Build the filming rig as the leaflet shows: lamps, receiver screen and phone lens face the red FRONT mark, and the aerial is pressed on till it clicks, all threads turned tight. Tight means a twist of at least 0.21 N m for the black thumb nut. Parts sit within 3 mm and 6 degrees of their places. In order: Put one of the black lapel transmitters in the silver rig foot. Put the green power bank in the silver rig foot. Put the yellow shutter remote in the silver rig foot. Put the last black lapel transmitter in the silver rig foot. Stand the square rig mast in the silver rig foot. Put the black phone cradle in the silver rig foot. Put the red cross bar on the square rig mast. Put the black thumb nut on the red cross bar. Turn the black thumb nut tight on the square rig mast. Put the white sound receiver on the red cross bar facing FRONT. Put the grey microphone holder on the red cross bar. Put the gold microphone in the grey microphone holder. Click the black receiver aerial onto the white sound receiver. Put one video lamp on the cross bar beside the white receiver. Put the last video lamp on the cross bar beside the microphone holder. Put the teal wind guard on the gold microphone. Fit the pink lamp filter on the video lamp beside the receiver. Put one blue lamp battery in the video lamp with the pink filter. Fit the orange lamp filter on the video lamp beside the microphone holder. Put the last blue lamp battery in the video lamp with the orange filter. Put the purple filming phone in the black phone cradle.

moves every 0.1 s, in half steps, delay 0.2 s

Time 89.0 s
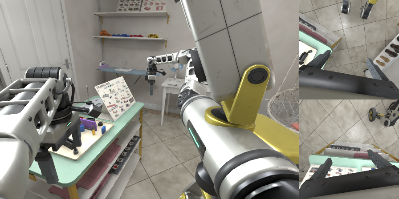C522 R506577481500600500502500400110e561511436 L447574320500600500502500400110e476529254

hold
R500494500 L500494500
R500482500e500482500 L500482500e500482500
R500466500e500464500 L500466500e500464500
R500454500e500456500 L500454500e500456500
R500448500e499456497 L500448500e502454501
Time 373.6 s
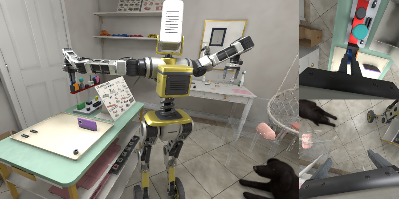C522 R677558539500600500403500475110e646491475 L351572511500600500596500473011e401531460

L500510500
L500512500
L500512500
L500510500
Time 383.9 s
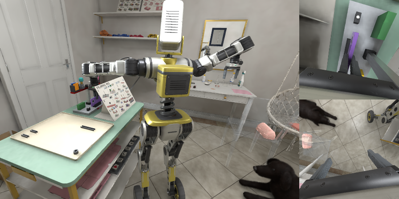C522 R677558539500600500403500475110e646491475 L383617536500600500404500528009e404540471

L500508500
L500508500
L500508500
hold
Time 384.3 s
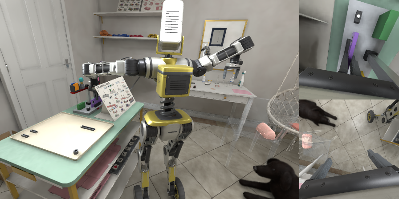C522 R677558539500600500403500475110e646491475 L383620536500600500404500528009e404541472

L500502500
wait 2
L500504500500500500510
L500504500500500500508
L500502500
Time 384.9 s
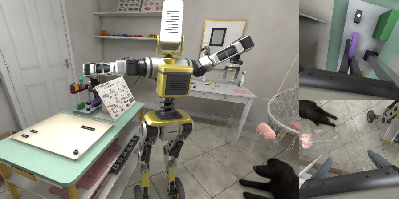C522 R677558538500600500403500475110e646491475 L383620536500600500404500528009e404541472

hold
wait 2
L500486500
L500468500
L500442500
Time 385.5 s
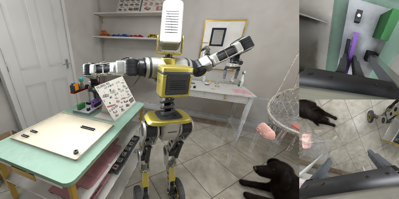C522 R677558539500600500403500475110e646491475 L383620536500600500404500528017e404541472

L500418500
L500406500
L500402500
L498400499
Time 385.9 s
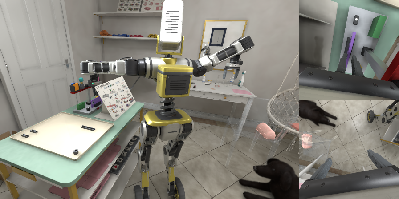C522 R677558539500600500403500475110e646491475 L383606536500600500404500528017e403537469

L497400494498498499500
L488402477498496499500
L477408456500496500500
L463428429500494500500
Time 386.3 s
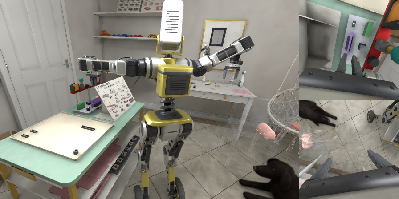C522 R677558539500600500403500475110e646491475 L383583535500600500404500527017e402531466

L451452406500490500500
L444478390500490500500
L444498382498488499500
L456516377498488499500
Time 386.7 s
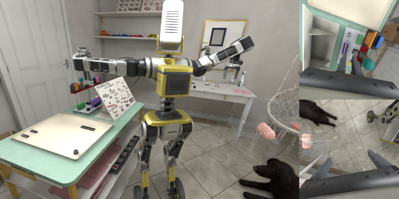C522 R677558539500600500403500475110e646491475 L373569518500600501402500521017e400527454

L474534378500488500500
Re500500500 L506558390500488500500e527518395
L539578407500490500500e535520400
L564590433500492500500e537514413
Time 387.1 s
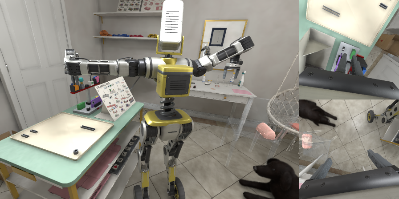C522 R677558539500600500403500475110e646491475 L365575491500600500401500512017e402530433

L581594453498492499500e536506431
Re501502498 L586592464498494499500e531506447
L580586470500496500500e527500458
L564568477501496498500e520498470
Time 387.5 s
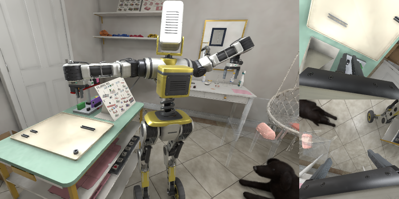C522 R677558538500600500403500475110e646492474 L381595477500600500400500506017e410533413

L547550483e513500482
L528528491
L511512497500500500500
L504504498
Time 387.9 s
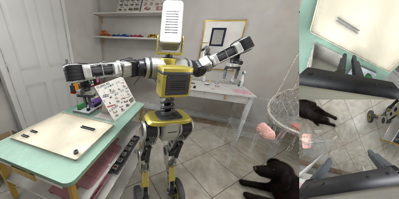C522 R677558539500600500403500475110e646492474 L394609472500600500400500503017e415533407

hold
hold
L499500502500500500540
L499500502500500500540
L500500500500500500540
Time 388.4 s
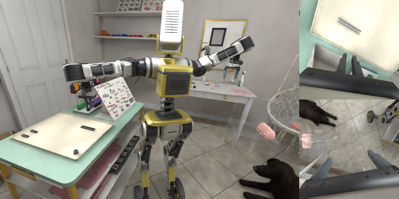C522 R677558539500600500403500475110e646492474 L395609472500600500400500503017e415533406

L500500500500500500540
L500500500500500500540
L500500500500500500522
hold
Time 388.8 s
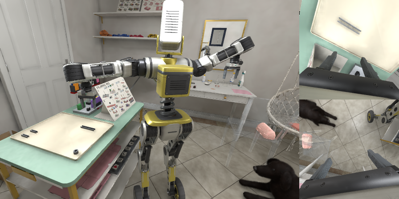C522 R677558539500600500403500475110e646492474 L394609472500600500400500503088e415533406

hold
hold
hold
hold
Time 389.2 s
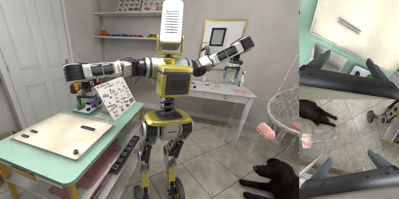C522 R677558539500600500403500475110e646492474 L394609472500600500400500503110e415533406

hold
hold
hold
hold
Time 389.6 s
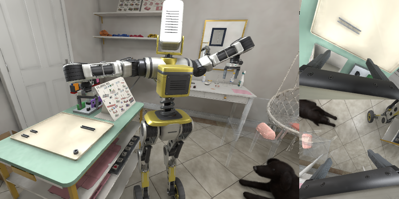C522 R677558539500600500403500475110e646492474 L394609472500600500400500503110e415533406

hold
hold
hold
hold
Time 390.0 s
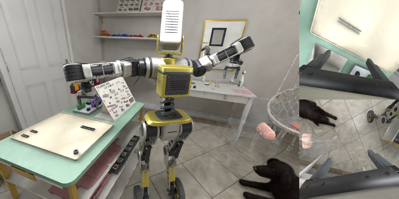C522 R677558539500600500403500475110e646492474 L394609472500600500400500503110e415533406

done
